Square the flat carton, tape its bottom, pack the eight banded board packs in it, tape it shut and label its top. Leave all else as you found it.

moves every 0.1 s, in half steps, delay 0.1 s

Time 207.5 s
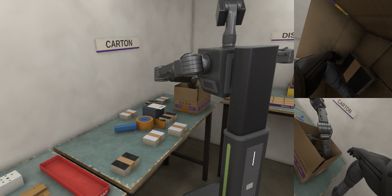C517 R632571617470595509409469526081t513469589i518610590m503611591r490611588l474605569e718535555 L583611612473595516440497420080t514523597i517403599m504403601r490404599l476409583e518552547

L503348483500500500500t499508492m500488492l499488489e483414509
L504342482m500491493r500492493l499493493e486412506
L495352482499500499500r500497497l499496495e482418499
L479372485497498494500i500499499
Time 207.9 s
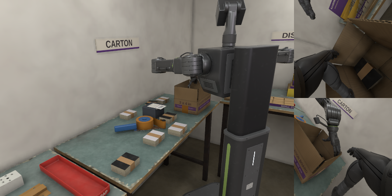C517 R632571617470595508409469526081t513469589i518610590m503611591r490611588l474605569e718535555 L583586610474595516441497420080t513531589i517391591m504390591r490390588l474396572e515538548

L439418491493494487500
L400464498487490479500
L366504501484488473500
L347526503482486469500
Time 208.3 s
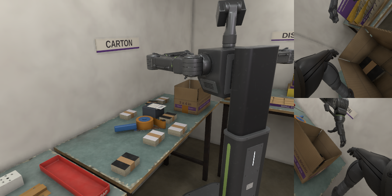C517 R632571617470595509409469526081t513469589i518610590m503611591r490611588l474605569e718535555 L570577609482598509444498417080t513531589i517390590m504389590r490389588l474396571e504536541

L340536504481486468500e421534424
L339540506481484468500
L339540506481484468500
L339542506482484466500
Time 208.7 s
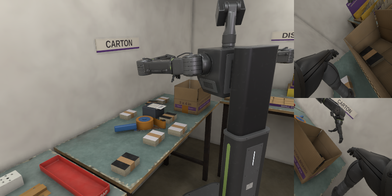C517 R632571617470595509409469526081t513469589i518610590m503611591r490611588l474605569e718535555 L545583610501600498450498413080t513531589i517390590m504389590r490389588l474396571e492542528

L337542504484484468500
L337542504484486468500
L343546504482486469500
L352552504484486471500
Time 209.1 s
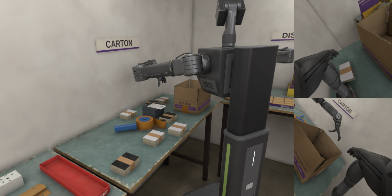C517 R632571617470595509409469526081t513469589i518610590m503611591r490611588l474605569e718535555 L519590611520597488458498409080t513531589i517390590m504389590r490389588l474396571e488548522

L384574502487490476500
L419600500493492485500
L456618499496496493500
L480624498e543546530
